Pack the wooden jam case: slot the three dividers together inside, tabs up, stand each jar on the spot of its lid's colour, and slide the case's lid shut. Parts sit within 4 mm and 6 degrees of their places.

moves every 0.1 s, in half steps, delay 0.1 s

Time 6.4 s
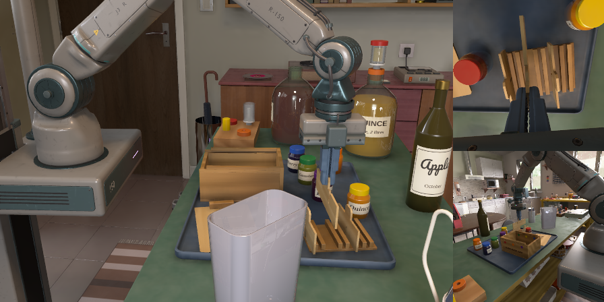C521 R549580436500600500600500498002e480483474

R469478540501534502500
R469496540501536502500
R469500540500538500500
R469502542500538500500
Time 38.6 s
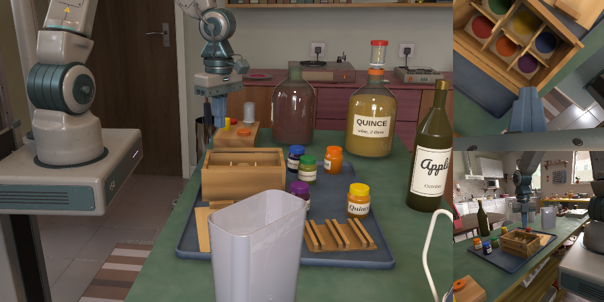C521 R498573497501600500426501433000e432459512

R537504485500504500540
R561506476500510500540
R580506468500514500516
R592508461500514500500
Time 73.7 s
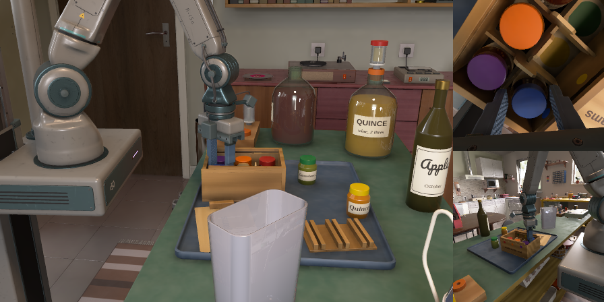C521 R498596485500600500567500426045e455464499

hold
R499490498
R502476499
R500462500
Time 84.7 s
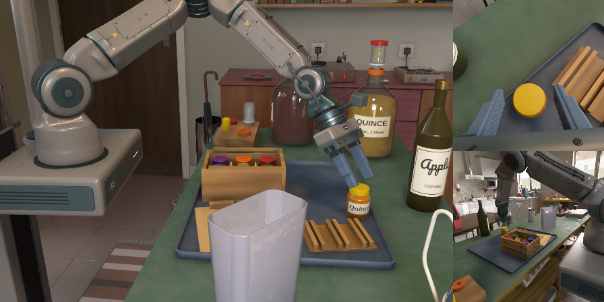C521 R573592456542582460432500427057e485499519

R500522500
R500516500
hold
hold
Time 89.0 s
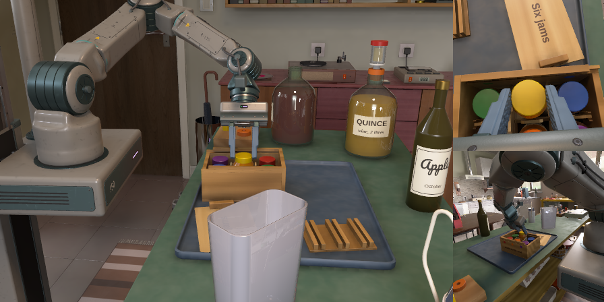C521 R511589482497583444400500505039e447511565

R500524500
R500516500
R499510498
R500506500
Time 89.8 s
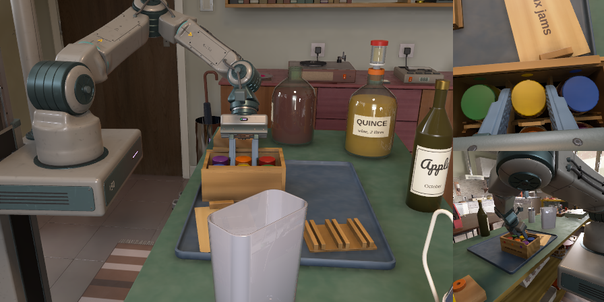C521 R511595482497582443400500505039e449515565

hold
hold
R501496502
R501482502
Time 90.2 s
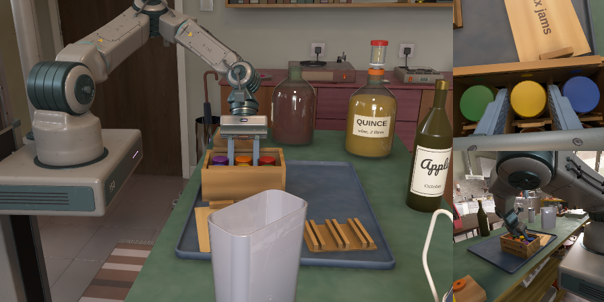C521 R511596482497583444400500505045e449514565

R500468500e484484502
R499456498
R499454496504498500532
R495458493513498499500
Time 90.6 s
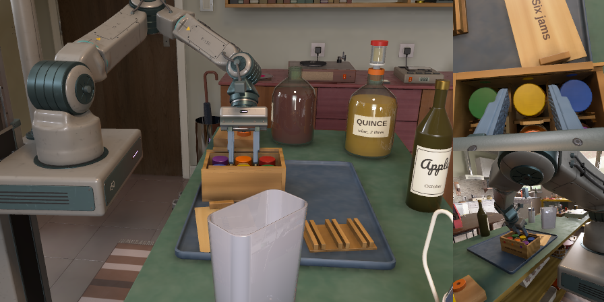C521 R511589482497583444400500505045e447512565

R492470486523498499500
R488486481531496503500
R487494477536494503500
R487494479537496501500
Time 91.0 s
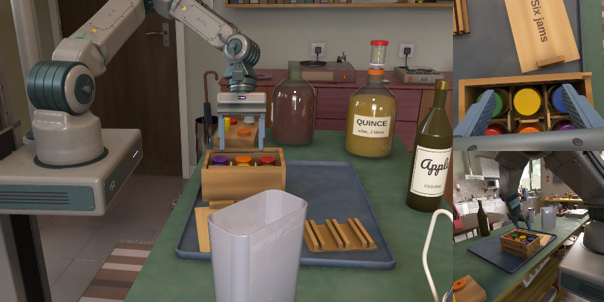C521 R509582479498592460400499502077e449491551

R486494482537496501500
R486494480538496502500
R487494479538496502500
R487492479537496501500e516452410
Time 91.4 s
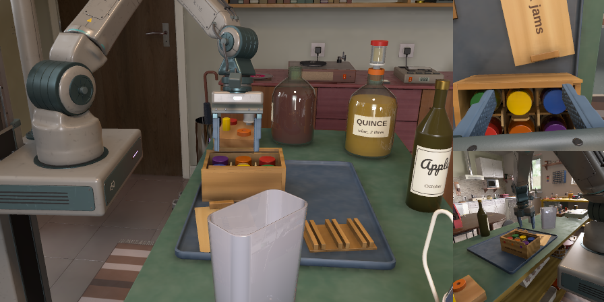C521 R507580475498599484400498499077e452479536

R486492482537494501500e516462414
R486492482538494502500e516470416
R487490479538496502500e520478419
R487488479538496502500e523486427
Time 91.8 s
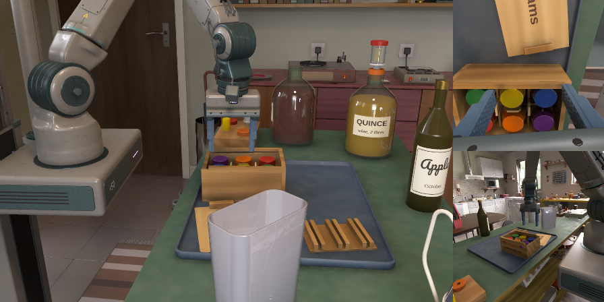C521 R504578470497599511400498494077e457471517

R487488479537496501500e527494431
R487488479537496501500
R486488480537496501500
R486490480535496501500
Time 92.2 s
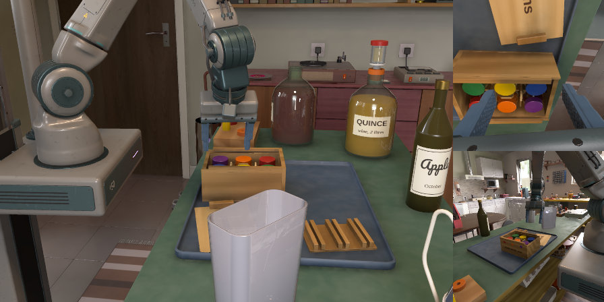C521 R501575466496593538400499490077e463470502

R489500483529496502500
R494516490518496502500
R497520497509498501500
R499514498
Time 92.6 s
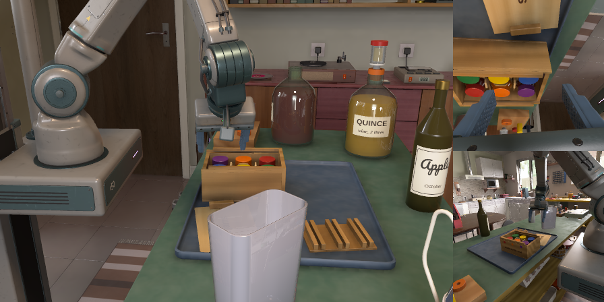C521 R498575462493583556401501487077e471473491

hold
R500502500
hold
hold
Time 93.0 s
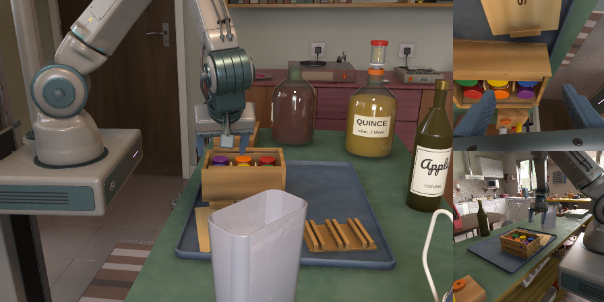C521 R498576462493582557401501487077e472475491

hold
R500512500e495506504
R500526500e495520504
R500540500e494534502
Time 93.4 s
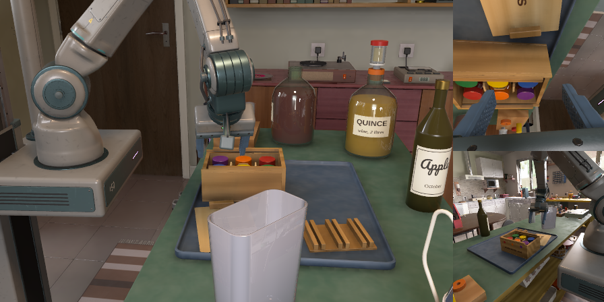C521 R498578462493582557401501487077e472475491

R500550500e498542501
R500556500e500544500
R500550500e497540499
R500544500e494536500
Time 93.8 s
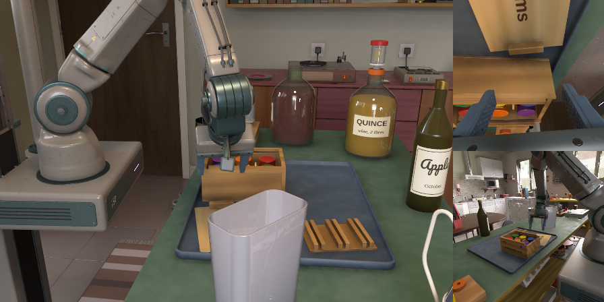C521 R498589462493582557401500487077e473487491

R500542500e494536500
R500542500e492536501
R500542500e492536501
R500538500e490534502
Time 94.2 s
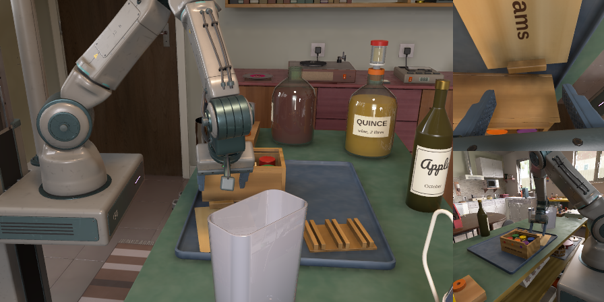C521 R498597462493582557401501487077e473494491

R500526500e486524503
hold
R499502498
hold
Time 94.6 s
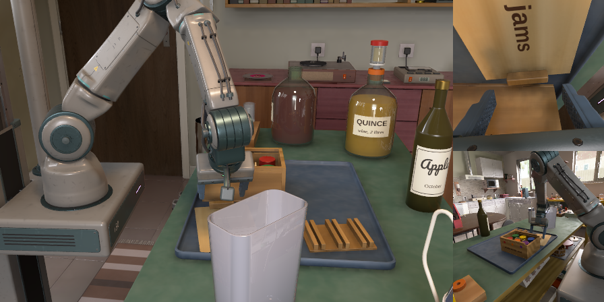C521 R498601462493582557401501487077e472500491

hold
hold
R501516508
R500528515
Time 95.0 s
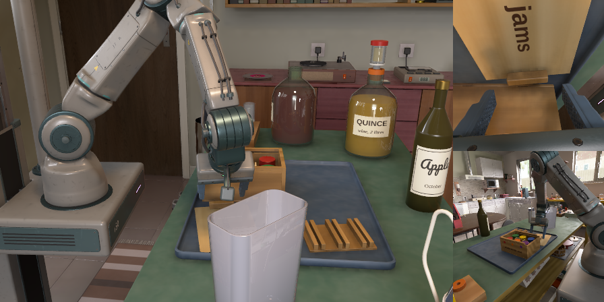C521 R498601462493582557401501487077e472500491

R500532517
R499530513
R498524512
R498518507
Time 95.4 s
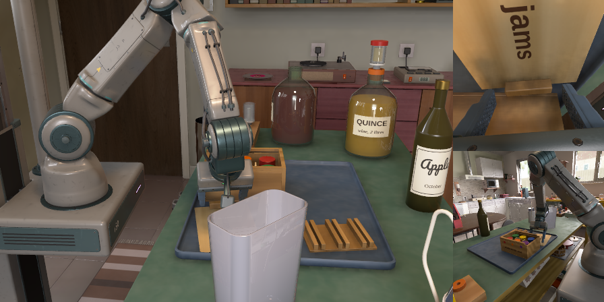C521 R498607466493582557401501487077e475502492

R500512504
hold
hold
R500500500500500500460
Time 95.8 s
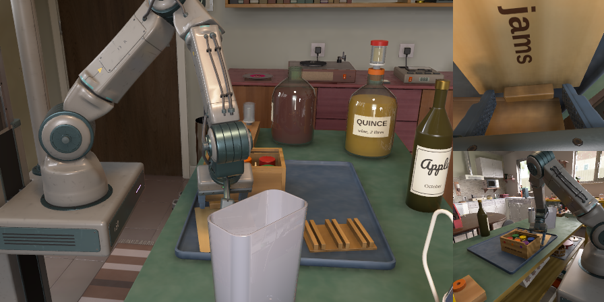C521 R498609467493582557401501487077e475503492

R500502500500500500460
R500502500500500500460
R500502500500500500490
R500502500500500500490
R500494500500500500490
R500482500
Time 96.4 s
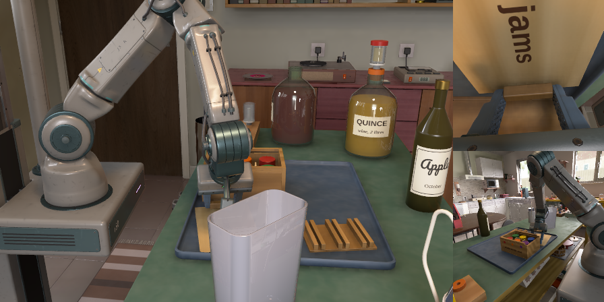C521 R498609467493582557401501487054e475503492

R500468500
R498454501e463470510
R496432500500498500500
R491414504500494500500
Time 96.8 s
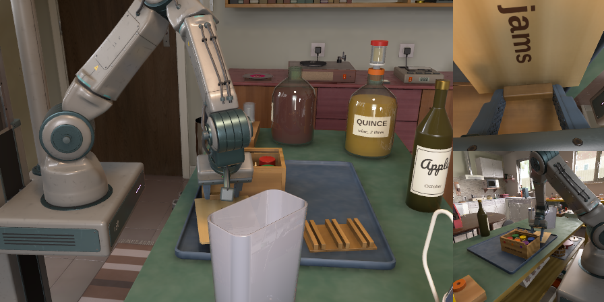C521 R498602467493582557401501487054e471499493

R477416511500484500500
R461430522500474500500
R452458525501468502500
R448484525501464502500e450476505
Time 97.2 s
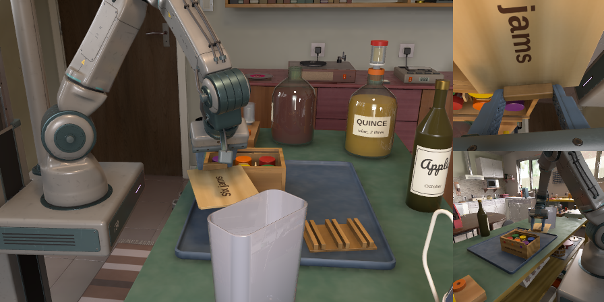C521 R493584469487582555403501476054e455489494

R448498527500462500500e457482504
R448502527500462500500
R446502526500464500500
R448502525501464502500
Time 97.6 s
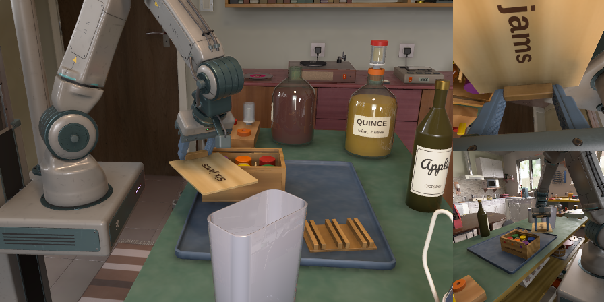C521 R482582475472582550413501451054e446484495

R448502525500464500500
R450502526500464500500
R448502525500464500500
R449502524501464502500
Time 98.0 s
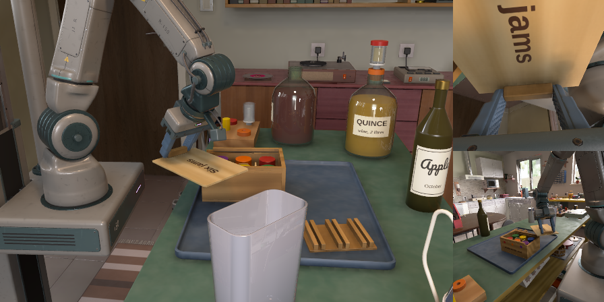C521 R470582480460582541429501429054e435481492

R449500524501464502500
R449502524500462500500
R449502524500464500500
R449502524500464500500
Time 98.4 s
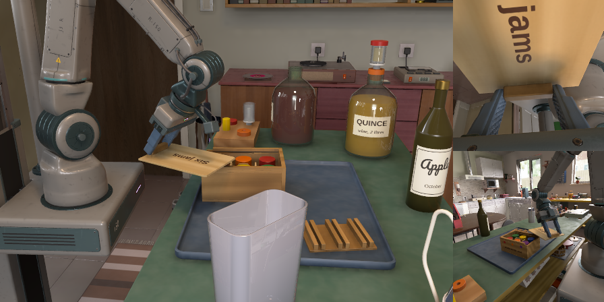C521 R459582486450582528451500413054e425478487

R451502524500464500500
R451502522501464502500
R454502520501466502500
R458504519502470499500
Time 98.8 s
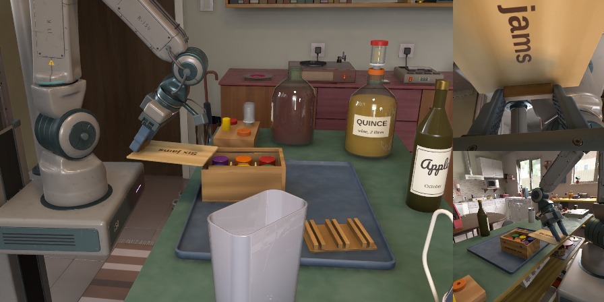C521 R447582492443581512480500402054e415477478

R471512514502478499500
R483518507500488500500
R495514504500494500500
R498506501500498500500
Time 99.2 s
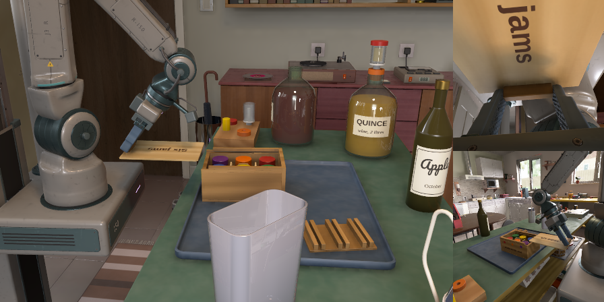C521 R442584494442582504493500400054e414477477

hold
hold
hold
hold
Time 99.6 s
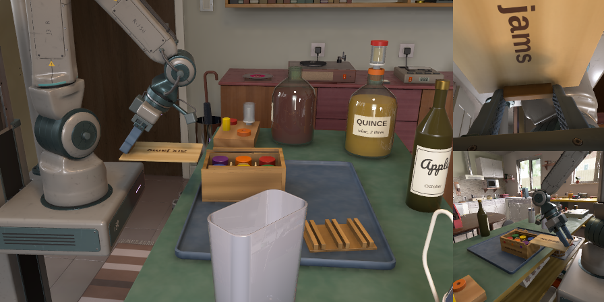C521 R442585494442581504494500400054e414477477

R503504501
hold
hold
hold
R506508498
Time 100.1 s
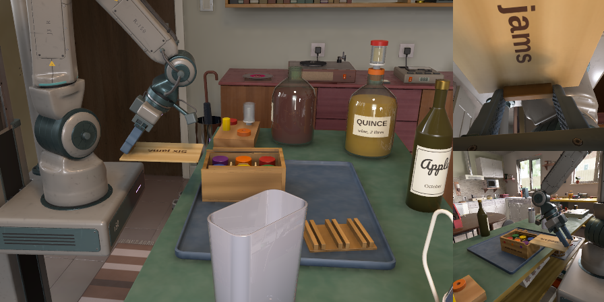C521 R442585494442581504494500400054e414477478

R509514496
R512516497501498502500
R510514498
R508514499
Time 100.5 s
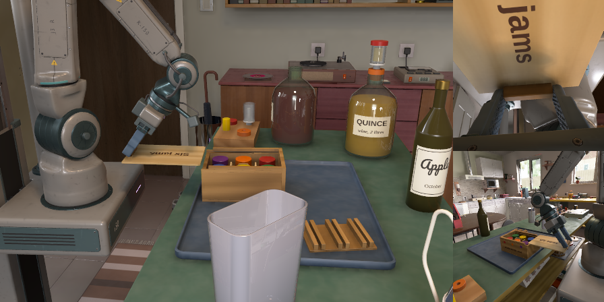C521 R444587494441581503495501400054e419477483

R506516500
R510516498
R514512499
R519508499
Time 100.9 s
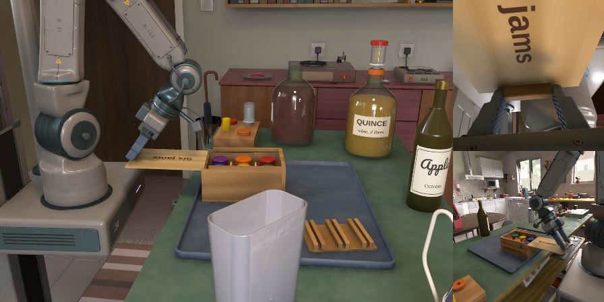C521 R445589494441581503495500400054e421478487

R522504500
R528504500
R532504498500500500500
R521504498
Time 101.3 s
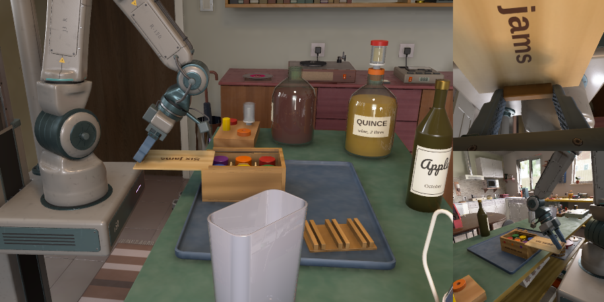C521 R450590493442582503495500400054e425478491

hold
R499502498
hold
R504502500
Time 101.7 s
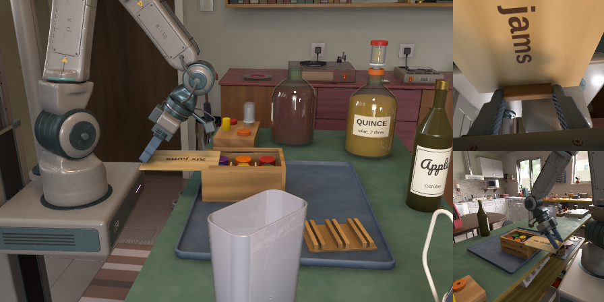C521 R453590493442582503495500400054e427479493

R517502500e505502513
R536502499502500499500e516506524
R559504496501500497500e534512536
R575504494e547518544
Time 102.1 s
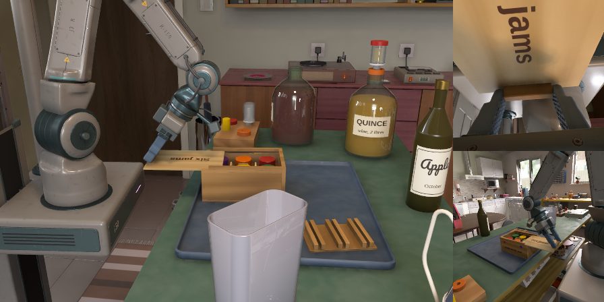C521 R458590493443582504495501400054e433481499

R582504496e554524545
R584502495
R582502496
R578504495
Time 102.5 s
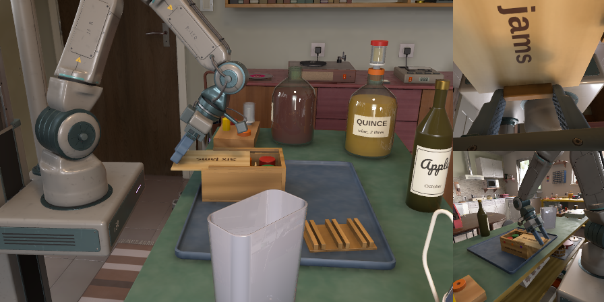C521 R473590492443582503495501400054e443486507

R561504495
R543502496
R529502497
R519502499
